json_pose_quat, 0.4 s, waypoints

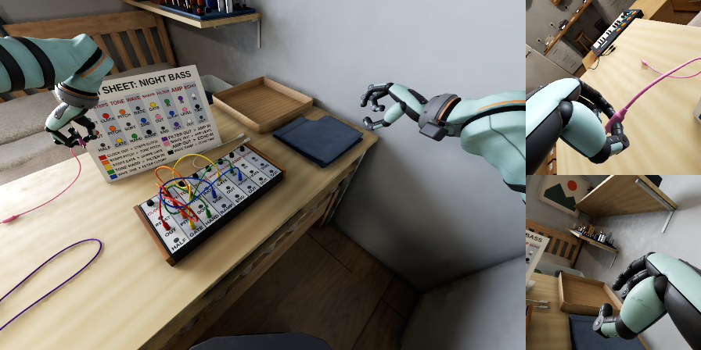R 545 -239 1097, 44 52 -73, 84 6 55, 13, tips 14 22 91, 14 57 91, 5 37 62. L 567 414 1013, 5 5 -100, 60 -80 0, 1, tips 15 -30 90, 15 -47 92, 5 -39 52. Base. Head -3 38. Camera 172 -4 1320, 67 -4 -74, -5 -100 1
{"right": {"position": [0.545, -0.239, 1.097], "rotation": [0.011, 0.581, 0.726, 0.368], "gripper": 0.013, "thumb": [0.014, 0.022, 0.091], "index": [0.014, 0.057, 0.091], "middle": [0.005, 0.037, 0.062]}, "left": {"position": [0.567, 0.414, 1.013], "rotation": [0.014, -0.947, -0.319, -0.033], "gripper": 0.001, "thumb": [0.015, -0.030, 0.090], "index": [0.015, -0.047, 0.092], "middle": [0.005, -0.039, 0.052]}, "base": [0.000, 0.000, 0.000], "head": [-0.047, 0.655]}

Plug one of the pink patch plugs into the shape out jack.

{"right": {"thumb": [0.014, 0.022, 0.090]}, "left": {"position": [0.582, 0.318, 1.023], "rotation": [0.069, -0.922, -0.315, -0.213], "gripper": 0.000, "thumb": [0.017, -0.048, 0.079], "index": [0.019, -0.031, 0.080], "middle": [0.005, -0.038, 0.053]}, "head": [-0.045, 0.655]}
